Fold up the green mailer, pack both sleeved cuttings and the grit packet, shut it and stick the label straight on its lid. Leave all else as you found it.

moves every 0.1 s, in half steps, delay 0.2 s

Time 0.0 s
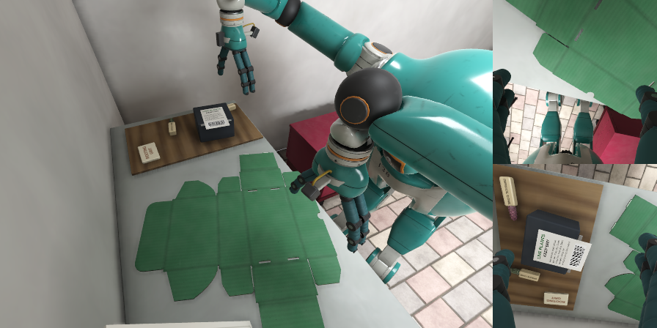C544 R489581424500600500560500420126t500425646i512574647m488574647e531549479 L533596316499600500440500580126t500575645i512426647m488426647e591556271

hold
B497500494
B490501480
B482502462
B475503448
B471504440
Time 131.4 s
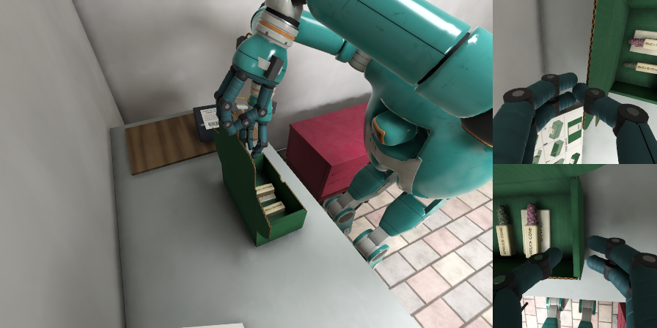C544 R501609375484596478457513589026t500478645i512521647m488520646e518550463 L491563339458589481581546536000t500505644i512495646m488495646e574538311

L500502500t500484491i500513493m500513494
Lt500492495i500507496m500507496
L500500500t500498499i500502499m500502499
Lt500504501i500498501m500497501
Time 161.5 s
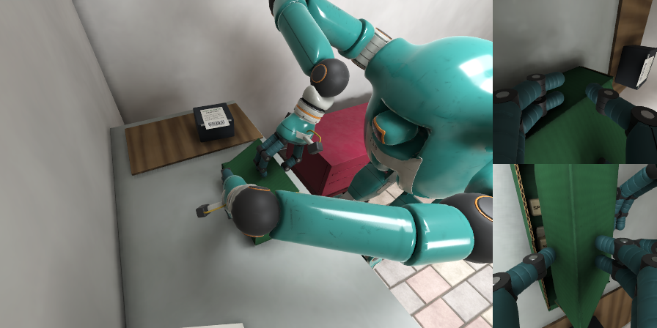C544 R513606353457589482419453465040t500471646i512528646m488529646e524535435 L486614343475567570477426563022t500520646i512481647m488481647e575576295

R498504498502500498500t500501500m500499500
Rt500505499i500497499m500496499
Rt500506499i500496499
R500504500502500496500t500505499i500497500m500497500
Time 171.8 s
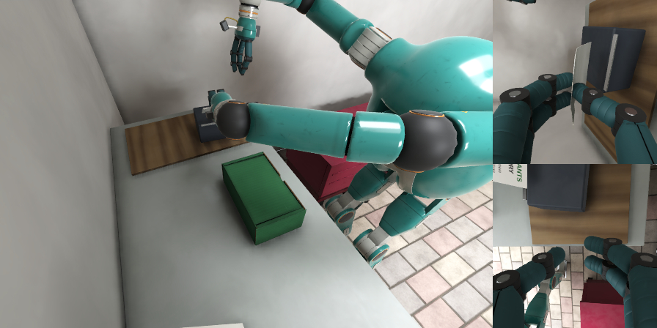C544 R493585451484596478458514590020t500481646i512518646m488518646e554548515 L477589398474540588512591461000t500504644i512492646m488491646e563560323

L529498467500466500500
L535502465498462500500
L537502465498456500500
L539502464500452500500
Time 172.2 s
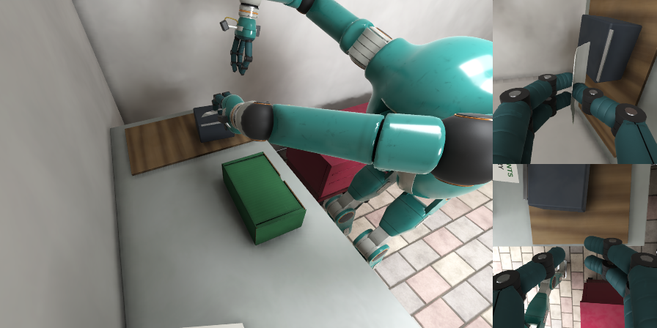C544 R493585451484596478457514589020t500481646i512518646m488518646e554548515 L481589392457540581519592465000t500504644i512492646m488491646e568554311

R498500492500500498500 L539502464500452500500
R488500454496500490500 L539504464500454498500
R479500417493498482500 L537504463498452498500t500493497m500509497
R472502399491496478500 L535506463498452500500
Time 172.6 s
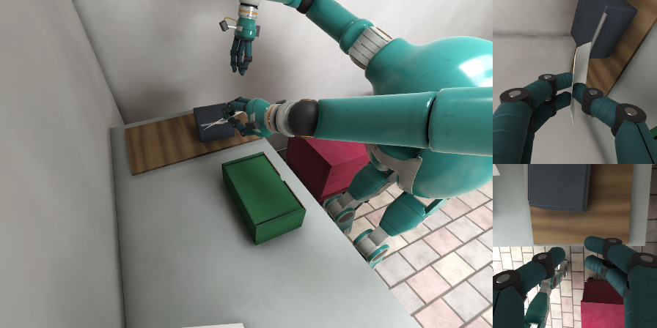C544 R493585450484596477458514589020t500481646i512518646m488518646e553548515 L487589385434540564529592472000t500504644i512492646m488491646e578538303

R474502397491498478500 L535506465498452500500
R478502399491498478500e441476418 L537506467500452500500e507468530
R480504399491498480500e447480416 L535504467498452500500e501484522
R484510399493498484500e451490420 L535506467498452500500e495494518
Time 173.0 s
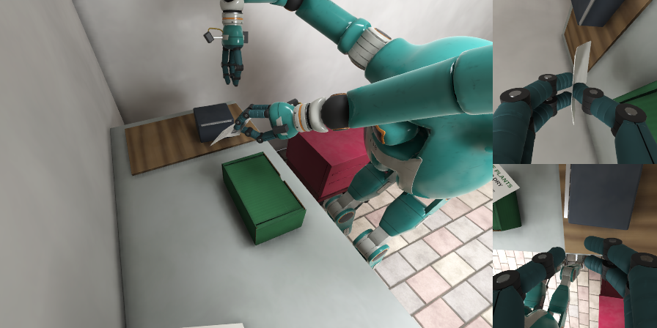C544 R487585427501596471460527587020t500481646i512518646m488518646e539543501 L496590376415541534538591486000t500505645i512492646m488492646e583525308

R490518398493500486500e457498424 L535504467498452500500e487502521
R498522400496500490500 L535506465498452500500e485500531
R504528402496500494500 L533510465498452500500e484496541
R510534404 L533510463500452500500e484496545
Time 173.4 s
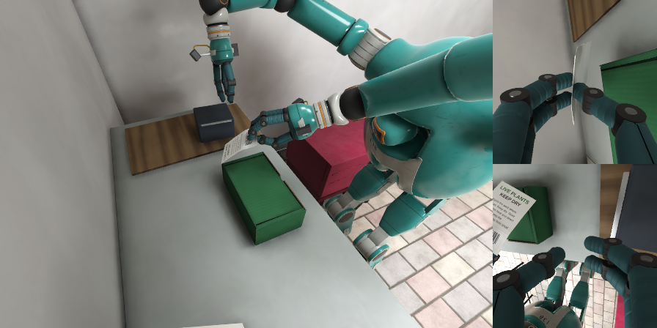C544 R485588405513593467463536586020t500481646i512518646m488518646e528540483 L503592367409541502541591500000t500505645i512492646m488492646e583523312

R514536405498500500500 L530510461500456500500e486500539
R516538405 L524514459498462500500e485506529
R515534413500500500500 L519516463498470500500e487510519
R508520448 L509510478500482500500e492506510
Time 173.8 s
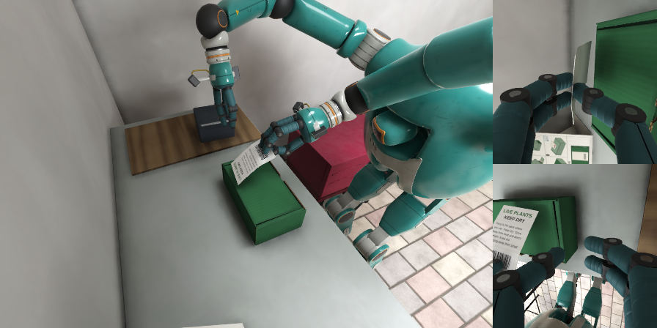C544 R487595385515593466463537585020t500481646i512518646m488518646e522541468 L510594359413541472539591513000t500505645i512492646m488492646e580522321

hold
L500500502
R500500502
hold
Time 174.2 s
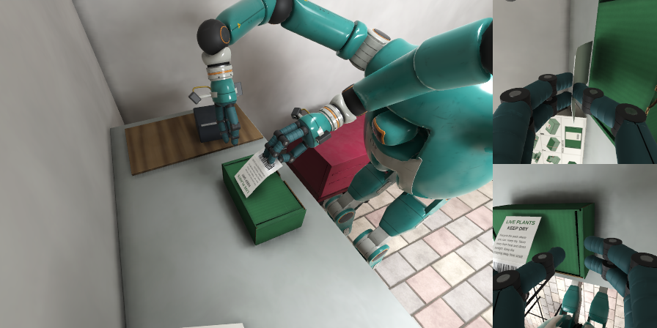C544 R488599375515593466463537585020t500481646i512518646m488518646e520542459 L512596354417541462537591517000t500505645i512492646m488492646e578523323

hold
L498500500
R500500500 L498500498
hold
R500500498
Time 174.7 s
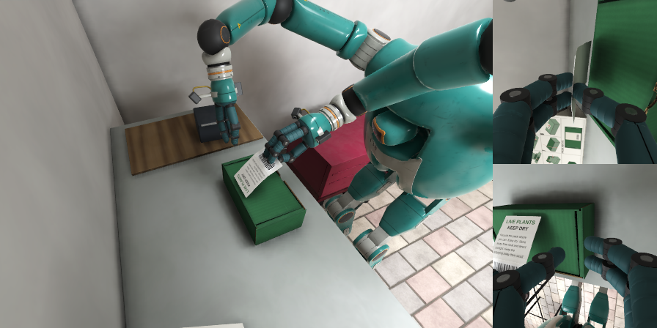C544 R488599375515593466463537585020t500481646i512518646m488518646e520542459 L512596354417541462537591517000t500505645i512492646m488492646e578524323

hold
hold
L498508504
L496518508500498500500
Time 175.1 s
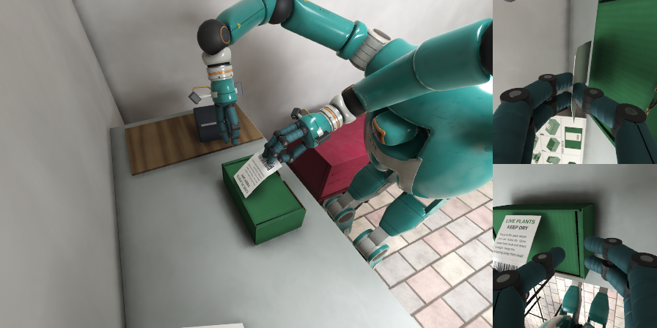C544 R488599375515593466463537585020t500481646i512518646m488518646e520542459 L512596354417541462537591517000t500505645i512492646m488492646e578524323

L500524510
L508524508
L512526506
L510526504
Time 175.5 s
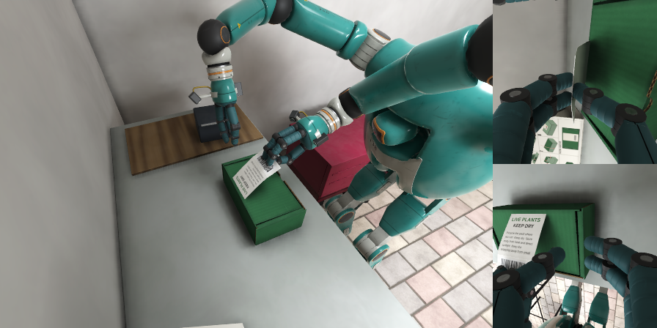C544 R488599375515593466463537585020t500481646i512518646m488518646e520542459 L512599355417541461537591517000t500505645i512492646m488492646e576526325

L506524504e490512512
L504522502e490512512
L504514502e494506508
L502506500m500509495e498502504
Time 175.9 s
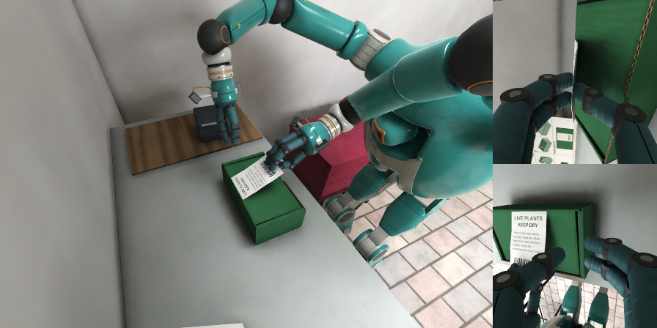C544 R488599375515593466463537585020t500481646i512518646m488518646e520542459 L514605356417541461537591517000t500505645i512492646m488492646e573529327

Le500500500
hold
hold
hold
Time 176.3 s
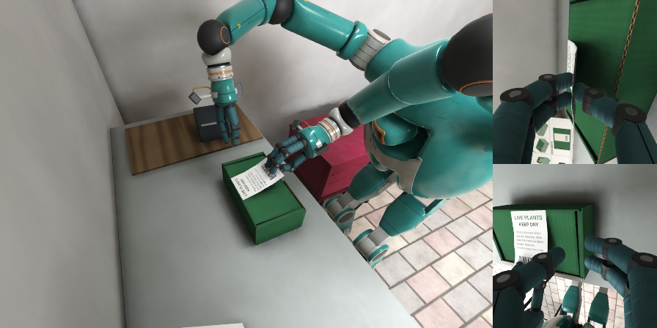C544 R488599375515593466463537585020t500481646i512518646m488518646e520542459 L514607356417541461537591517000t500505645i512492646m488492646e572530328

R514502457 L502500500500504500500
R529504415 L502500500500506500500
R534506395 L502500496
R532508397
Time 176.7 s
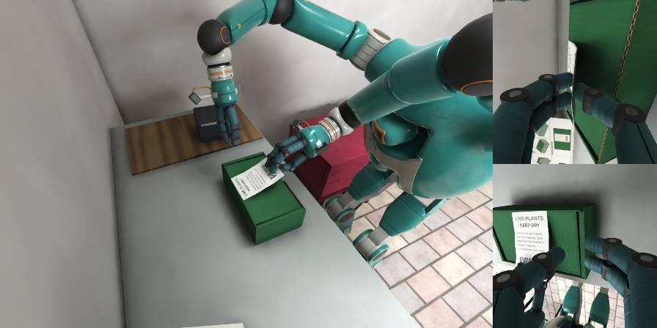C544 R489599372515593466463538585020t500481646i512518646m488518646e519542456 L514607357417541462537591517000t500505645i512492646m488492646e572530327

R528516409e505506418
R525526425e507508434 L500500502
R514536455
R505544484
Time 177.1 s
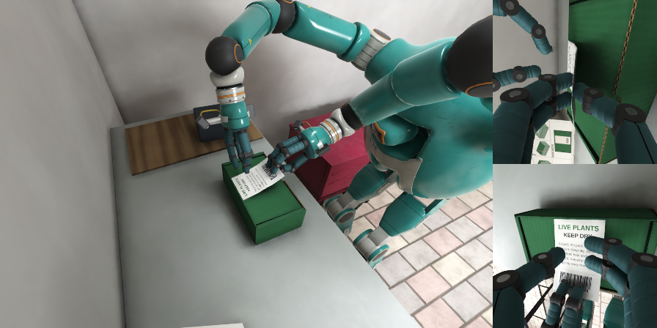C544 R496601350515593466463537585020t500481646i512518646m488518646e519544438 L514607356416541464538591516000t500505645i512492646m488492646e573530326

R500538500
R500528502
R500516500
Ri500501501
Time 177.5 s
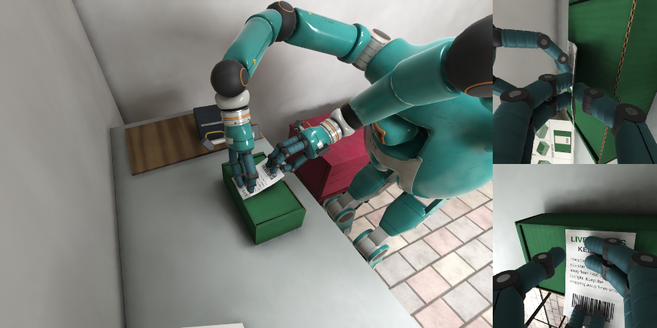C544 R498609344515593466463537585020t500481646i512518646m488518646e519547433 L514607356416541464538591516000t500505645i512492646m488492646e573530327

hold
Ri500503502m500502501
hold
R500510500i500504502
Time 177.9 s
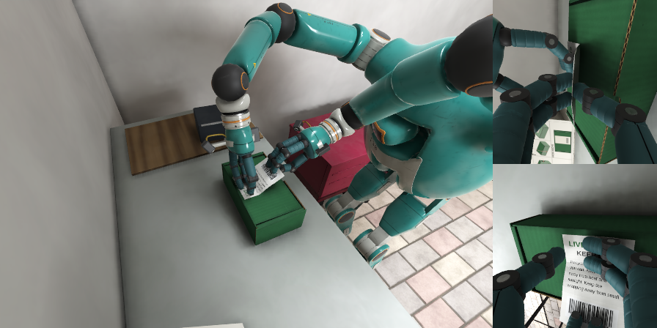C544 R498611345514593466463537585018t500481646i512516645m488516646e519548433 L514607356416541464538591516000t500505645i512492646m488492646e573530326

R500514500i500505502m500503502
hold
Ri500506503m500504502
Ri500507503m500505502
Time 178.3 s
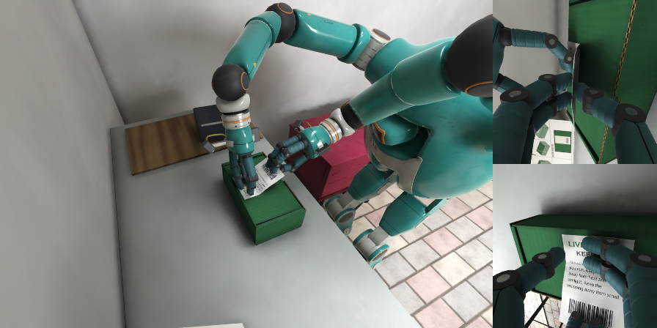C544 R498611345514593465463537585017t500481646i512515645m488516646e519548433 L514607356416541464538591516000t500505645i512492646m488492646e573530326

Ri500508503m500506502
Ri500509503 Lt500495498i500507497m500506498
R500516500 L498496498t500498499i500502499m500502499
R500520500i500510504m500507503 L496492498t500501500i500499500m500499500
